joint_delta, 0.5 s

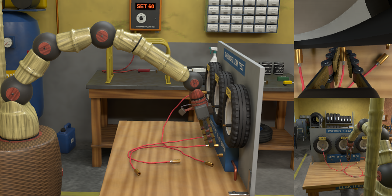R joints 16 36 31 56 -2 39 5, 810 -232 62, 29 -11 -95, -34 -94 0, 15. Torso joints 74. Camera 17 -1687 657, 32 92 -24, 95 -32 1

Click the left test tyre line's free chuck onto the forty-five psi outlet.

R500481512518499479502485
